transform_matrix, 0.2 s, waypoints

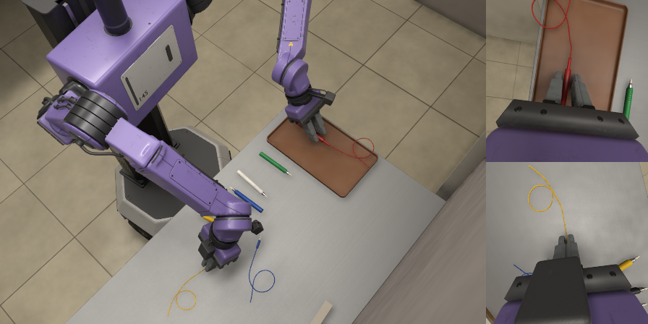R 511 -302 18, -14 -39 -91, -94 35 0, 5. L 541 151 24, 49 -7 -87, -14 -99 0, 22. Camera 793 -459 1120, -30 35 -89, 82 57 -6
right matrix: -0.322 -0.936 -0.144 0.511 -0.853 0.353 -0.385 -0.302 0.411 -0.001 -0.911 0.018; gripper: 0.005
left matrix: 0.859 -0.139 0.493 0.541 -0.121 -0.990 -0.069 0.151 0.497 0.000 -0.868 0.024; gripper: 0.022

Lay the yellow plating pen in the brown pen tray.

right matrix: -0.312 -0.942 -0.126 0.511 -0.864 0.336 -0.374 -0.302 0.395 -0.008 -0.919 0.033; gripper: 0.000
left matrix: 0.859 -0.139 0.493 0.541 -0.121 -0.990 -0.069 0.151 0.497 -0.001 -0.867 0.036
